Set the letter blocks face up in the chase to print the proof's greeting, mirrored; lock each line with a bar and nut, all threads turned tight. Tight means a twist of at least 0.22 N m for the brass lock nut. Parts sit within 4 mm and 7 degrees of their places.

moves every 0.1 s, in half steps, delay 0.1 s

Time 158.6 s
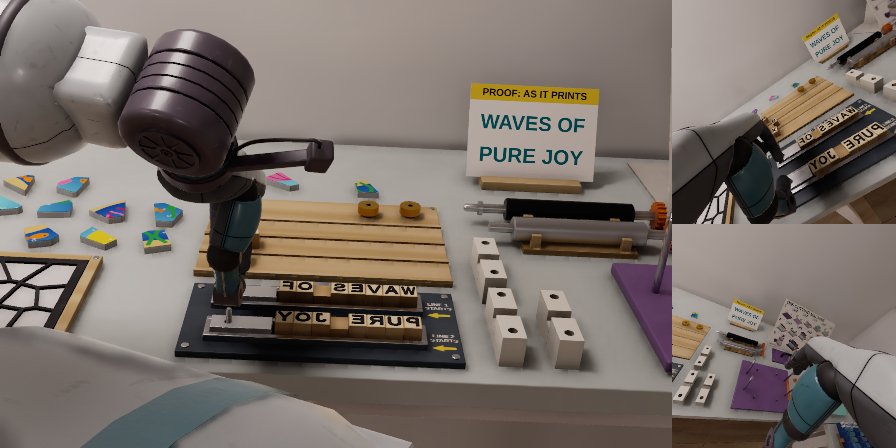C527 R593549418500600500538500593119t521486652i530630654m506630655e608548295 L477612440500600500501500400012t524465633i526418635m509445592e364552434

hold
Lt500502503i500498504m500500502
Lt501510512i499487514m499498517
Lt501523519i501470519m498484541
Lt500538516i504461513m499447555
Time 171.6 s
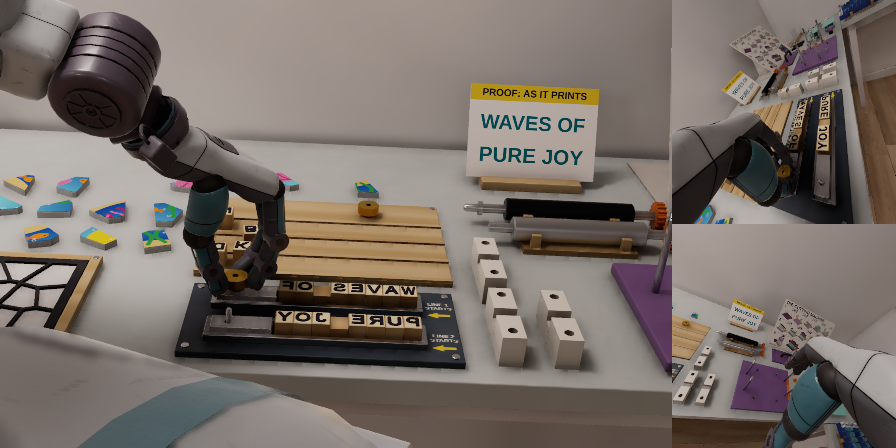C527 R593549418500600500538500593119t521486652i530630654m506630655e608548295 L476617455499600501416500446015t523461653i534425654m508426654e348522424

L503500503499554498500e484544506
L503500503499554498500e481576511
L503502503499556498500e485598516
L503500503499562498500
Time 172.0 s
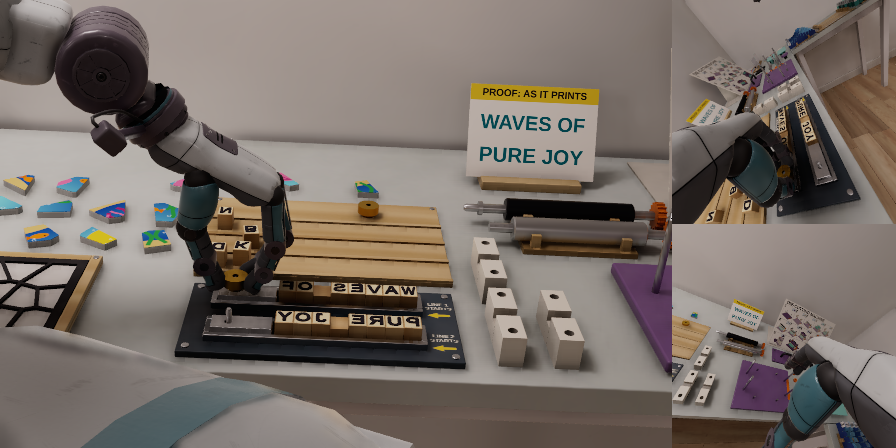C527 R593549418500600500538500593119t521486652i530630654m506630655e608548295 L476617455500600501403500477015t522461653i534425654m508426654e345529425

L504500502500568500500
L504500502498576501500
L503500500498584501500
L503500500498588501500e567538526
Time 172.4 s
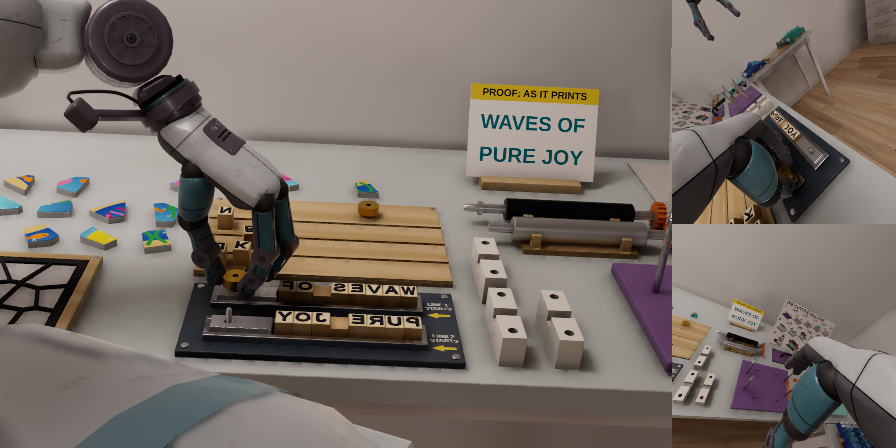C527 R593549418500600500538500593119t521486652i530630654m506630655e608548295 L476617456500600501405500531015t522461653i534425654m508426654e347544428

L504500499498590501500
L504500499498592501500e594516527
L503500497500592503500
L503500497500592503500e599502520
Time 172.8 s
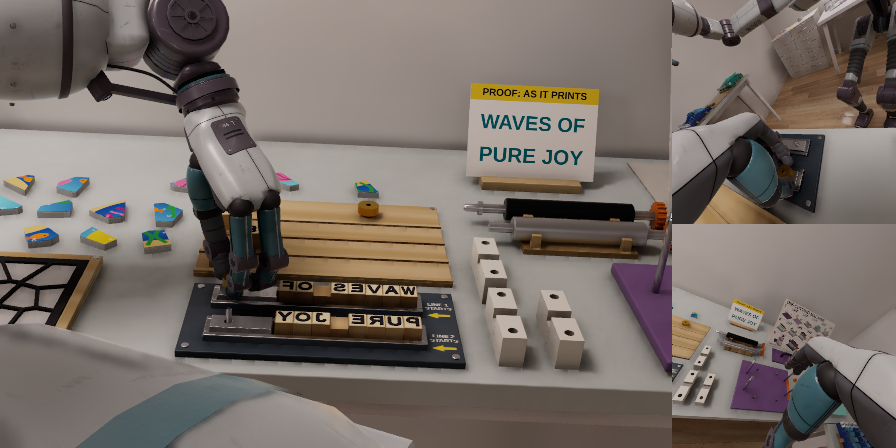C527 R593549418500600500538500593119t521486652i530630654m506630655e608548295 L476617456501600501435500576015t522461653i534424654m508426654e361551433

L503500497501592504500e601492516
L503500497501592504500e600480512
L503500497501592504500
L502500496501580504500e575488504
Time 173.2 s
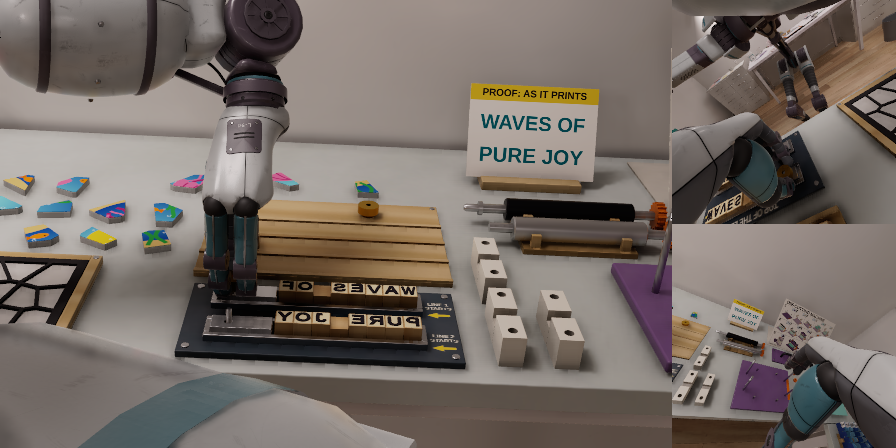C527 R593549418500600500538500593119t521486652i530630654m506630655e608548295 L476617456502600500502499600015t522461653i534425654m508426654e379550437

L500500497501562504500
L500498497500538503500
hold
L500500497501504502500
